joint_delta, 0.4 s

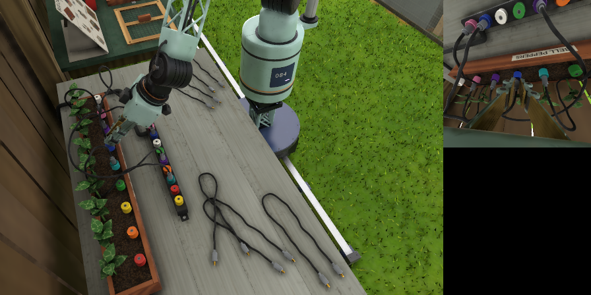R joints 53 39 103 -71 36 118, 409 -821 147, -24 -60 -76, 93 -37 1, 13. Torso joints 49. Camera 1154 -759 930, -57 24 -79, 40 92 0

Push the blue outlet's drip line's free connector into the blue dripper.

R501505500496497505487
